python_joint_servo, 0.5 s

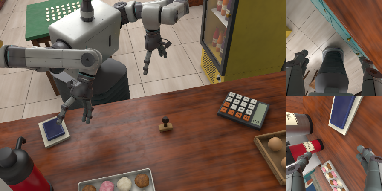R joints 13 126 17 125 -87 105 127, 413 -441 105, 3 -67 -74, 3 74 -67, 116, tips 0 -67 146, 12 66 147, -12 66 147. L joints 116 20 -76 90 -79 108 -17, 490 -3 108, 0 0 -100, 0 -100 0, 126, tips 0 75 145, 12 -74 147, -12 -74 147. Torso joints 151. Camera 1016 -754 791, -46 56 -69, 82 57 -8
right.servo_j([0.225, 2.206, 0.301, 2.174, -1.519, 1.836, 2.211])
right.gripper.move(0.116)
right.move_thumb(0.000, -0.067, 0.146)
right.move_index(0.012, 0.066, 0.147)
right.move_middle(-0.012, 0.066, 0.147)
left.servo_j([2.025, 0.346, -1.318, 1.567, -1.376, 1.886, -0.297])
left.gripper.move(0.126)
left.move_thumb(0.000, 0.075, 0.145)
left.move_index(0.012, -0.074, 0.147)
left.move_middle(-0.012, -0.074, 0.147)
torso.move(0.151)

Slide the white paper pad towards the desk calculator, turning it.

right.servo_j([0.882, 2.183, -0.441, 2.157, -1.264, 1.643, 2.160])
right.move_thumb(0.000, -0.066, 0.146)
left.servo_j([2.026, 0.349, -1.318, 1.568, -1.375, 1.887, -0.298])
